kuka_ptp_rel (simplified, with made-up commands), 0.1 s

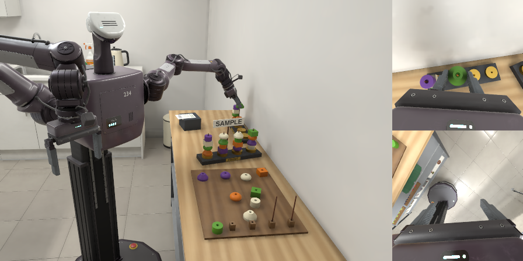R joints 9 137 19 129 -74 53 141, 333 -292 318, 0 0 -100, 0 -100 0, 110. L joints 68 120 -88 55 -47 33 -107, 149 875 170, 49 30 -82, 53 -85 0, 46. Torso joints 729. Base. Camera 993 -640 702, -57 73 -38, 78 62 3

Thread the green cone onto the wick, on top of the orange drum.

R: PTP_REL {A1 -0.15, A2 0.06, A3 0.08, A4 -0.06, A5 0.07, A6 0.00, A7 0.07}
L: PTP_REL {A1 1.44, A2 -0.48, A3 -2.15, A4 -0.18, A5 1.23, A6 -0.27, A7 0.20}
L: GRIP(36.1)
